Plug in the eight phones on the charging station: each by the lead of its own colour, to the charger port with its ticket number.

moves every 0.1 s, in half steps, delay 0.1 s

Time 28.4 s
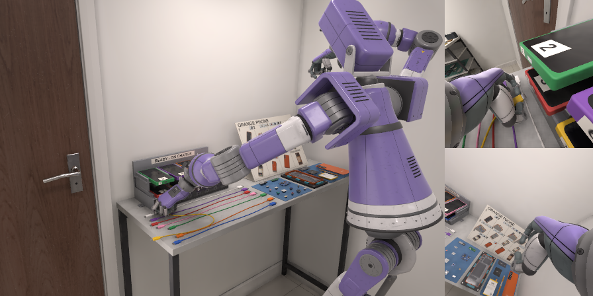C516 R607527619500600500437500577012t517528606i517566608m506543574r490540566e693491578 L446648532479594527577498564008t519469606i523437608m506456564r490457557e506577470

hold
hold
hold
L504500495
L508500490
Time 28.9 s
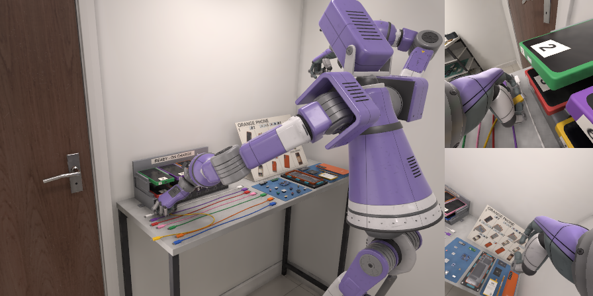C516 R607527619500600500437500577012t517528606i517566608m506543574r490540566e693491578 L446648532479594527577498564009t518470606i522437608m506455565r490457557e506577470

hold
L501500496
hold
hold
Lt500497500i498501500m500501510r500502509
Lt500495500i496505500
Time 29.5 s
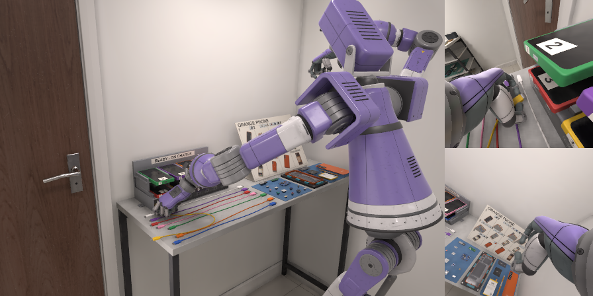C516 R607527620500600500437500577012t517528606i517566608m506543574r490540566e694491578 L447648530479594527577498564009t518470606i522437608m506455565r490458557e506577469

hold
Lt500500499i498501499m500500502
Lt500497498i500503497m500500498r500500499
Lt500493496i501506496m500500497r500500497
Lm500500497
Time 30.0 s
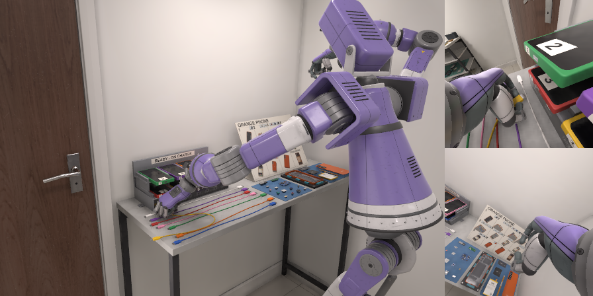C516 R607527620500600500437500577012t517528606i517566608m506543574r490540566e693491578 L447648530479594527577498564005t517468606i518439607m506456573r490459565e506577469

Lt501495499i501505499m500500497r500500497
Lt501498500i501503500m500500497r500500497
Lm500500497
Lt500498499m500500497r500500497
Li500502499
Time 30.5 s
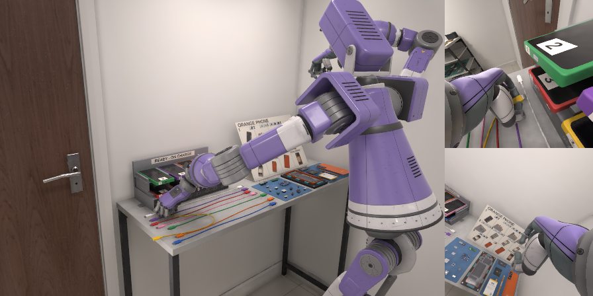C516 R607527619500600500437500577012t517528606i517566608m506543574r490540566e693491578 L447648530479594527577498564004t517467606i519439608m507456568r490459560e506577469

Lt500499500i500501500m500500501r500500501
Lt500501500i500499500
Li500498500
Lt500502500i500498500
Lt500503500i499497500
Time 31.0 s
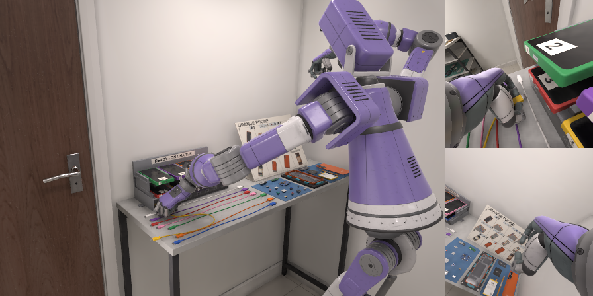C516 R607527620500600500437500577012t517528606i517566608m506543574r490540566e693491578 L447648530479594527577498564006t517468606i519438608m506456569r490459561e506577469

Lt500504500i499496500
Lt500504500
Lt500502500i500497500
hold
Lt500499500
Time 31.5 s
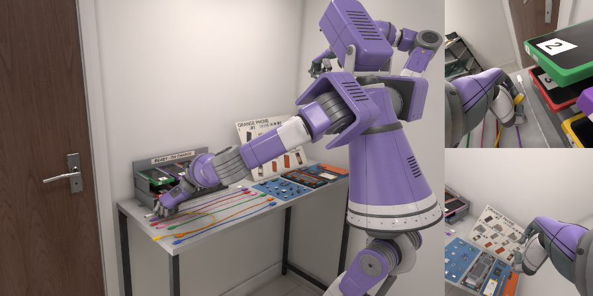C516 R607527620500600500437500577012t517528606i517566608m506543574r490540566e693491578 L447648530479594527577498564013t517473606i518434607m506456569r490459561e506577469

L503502499500494500500e496496505
L506502496500488500500i500500501
L506502496500488500500
L504502495500490500500
hold
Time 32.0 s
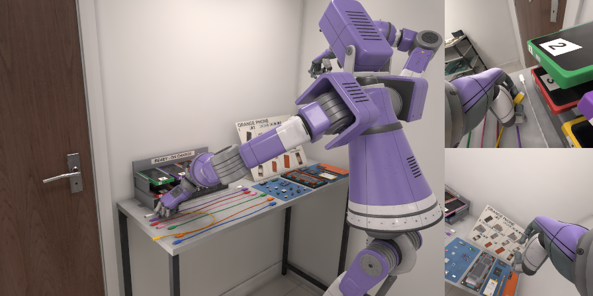C516 R607527620500600500437500577012t517528606i517566608m506543574r490540566e693492578 L448648529477594526571499570012t517472606i518434608m506456569r490459561e505577470

hold
hold
Lt500495500i500505500m500500506r500500505
hold
Li500505500
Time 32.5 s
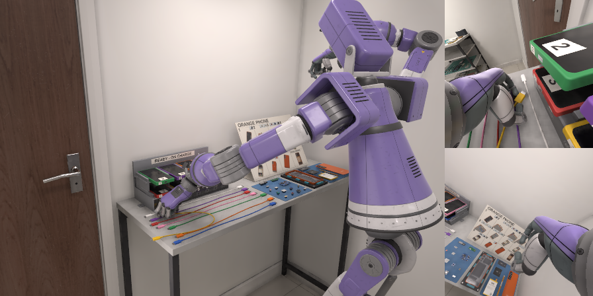C516 R607527619500600500437500577012t517528606i517566608m506543574r490540566e693492578 L448648529477594525571499571007t517469606i518437608m507456573r490460565e506577470

Lt500501500i500501500m500500501r500500501
Lt500499498i500503498m500500498r500500499
Lt501495497i501506497m500500497r500500497
Lt501493497i501507497m500500497
Lt501496499i501504499m500500497r500500497
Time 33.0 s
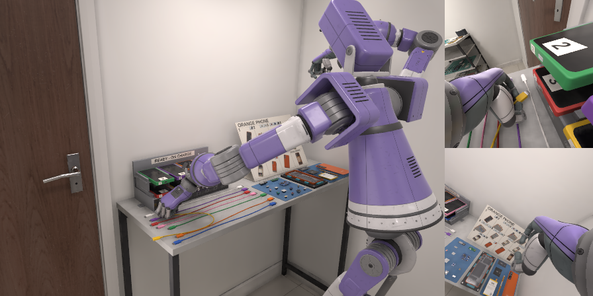C516 R607527619500600500437500577012t517528606i517566608m506543574r490540566e693492578 L448648529477594525571499570004t518468605i518440606m507456572r490459563e506577470

Lt500498500i500502500m500500497r500500497
Lm500500497
Lt500498500i500503500m500500497r500500497
Li500502499r500500499
Lt500500499i500500499m500500502r500500502
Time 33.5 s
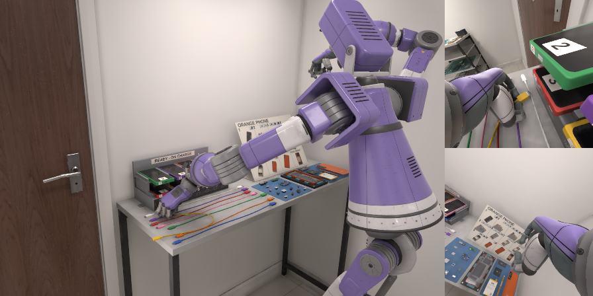C516 R607527619500600500437500577012t517528606i517566608m506543574r490540566e693492578 L448648529477594525571499570004t518467606i518440607m507456567r490459559e506577470

Lt500502500i500497500m500500506r500500506
Lm500500506
Lt500502501i500497501m500500504r500500504
Lt499502501i499497501
hold
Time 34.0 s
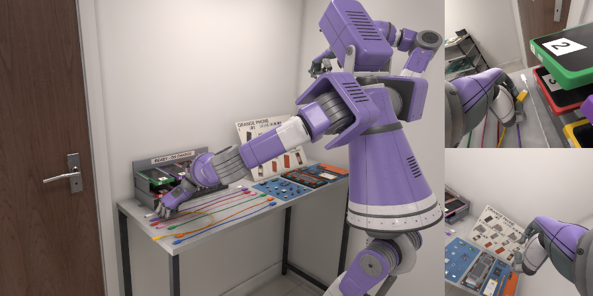C516 R607527619500600500437500577012t517528606i517566608m506543574r490540566e693492578 L448648529477594525571499570007t518469606i518437607m507457574r490460566e506577470

Li499498502
L499502502500496500500t500501501
L499502504500488500500
L498502506500480500500
L497504508500478500500
